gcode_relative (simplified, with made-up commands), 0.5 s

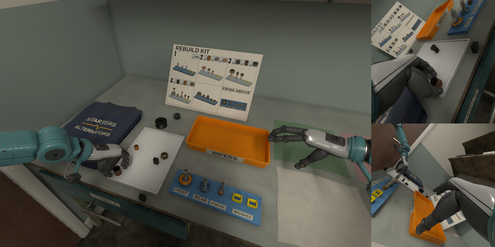R 574 -132 139, 12 56 -82, 18 80 57, 96, tips 15 -12 123, 21 106 124, 4 106 125. L 404 370 29, 0 0 -100, -90 44 0, 36, tips 15 -22 124, 21 -72 126, 4 -72 125. Base. Head 20 41. Camera 157 29 544, 71 26 -66, 34 -94 0

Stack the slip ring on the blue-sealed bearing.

T2 G91 G1 X0.0 Y0.0 Z0.0 A0.0 B0.0 C0.0 S23.0
T2 M100 (thumb) -0.1 -5.9 0.0
T2 M100 (index) 0.0 8.2 -0.5
T2 M100 (middle) 0.0 5.1 0.0
